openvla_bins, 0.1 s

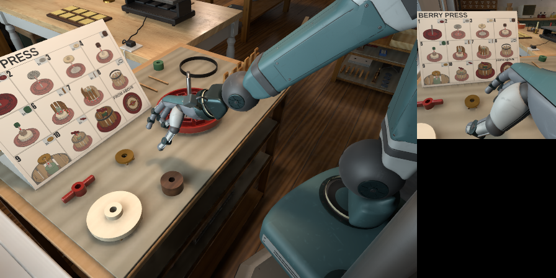R -124 -11 645, -59 75 30, -48 -63 61, 41, tips 15 8 125, 15 85 125, 6 44 74. Base. Camera 572, 0 -73 -68

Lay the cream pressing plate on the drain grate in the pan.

118 143 119 125 121 124 110 128 128 128 128 128 128 128 128 128 128 128 128
